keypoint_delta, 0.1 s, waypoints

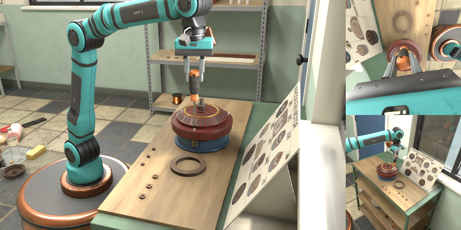R 54 335 1011, 0 100 0, -99 0 15, 31. Base. Camera 620, -1 41 91, 100 4 0

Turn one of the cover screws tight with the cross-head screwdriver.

R498501500465501495536501506 B500500500
